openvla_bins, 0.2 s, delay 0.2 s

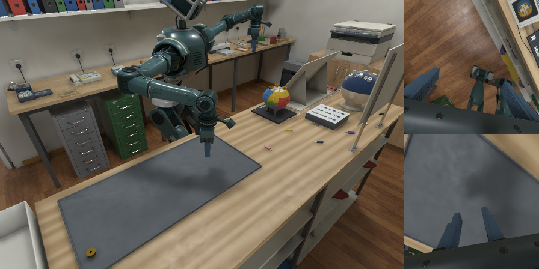R 22 61 881, 2 83 55, -9 55 -83, 36. L 326 -554 1461, 2 83 56, -13 55 -82, 110. Base. Camera 642, -2 -83 -56

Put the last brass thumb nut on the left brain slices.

103 155 102 127 118 121 83 128 128 128 128 128 128 255 128 128 128
